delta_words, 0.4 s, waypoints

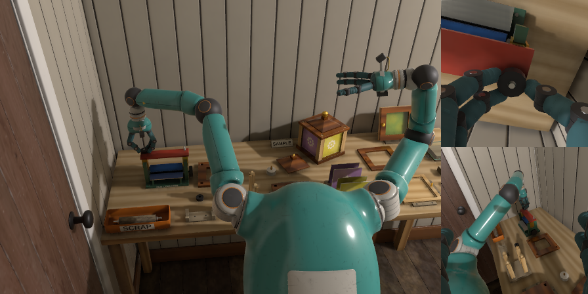R 359 584 1137, -96 19 21, 24 16 96, 126, tips 0 -75 146, 12 74 147, -12 74 147. L -333 939 1317, 0 100 1, -97 0 -25, 18, tips 0 18 144, 12 -21 146, -12 -14 146. Base. Camera 1878, -2 58 81, 100 3 0

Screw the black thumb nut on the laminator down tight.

R near 1 L near 5 ccw 20 open 11t500507500i500493500m500492499 B500500500
